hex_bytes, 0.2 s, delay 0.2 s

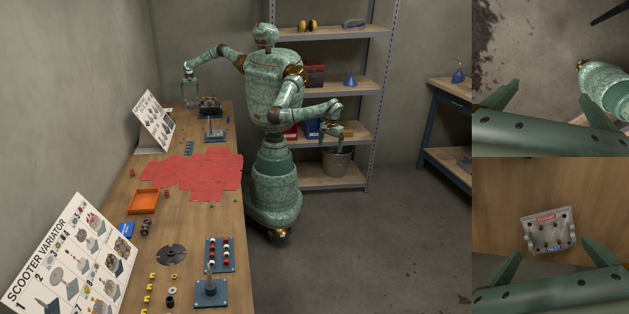R -384 728 2524, -2 100 -1, -91 -2 -42, 110. L 451 749 1532, 0 100 0, -60 0 80, 110. Base. Camera 832, -2 46 89, 100 4 0

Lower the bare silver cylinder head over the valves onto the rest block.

817802851800800800000800800800800800800000800800800
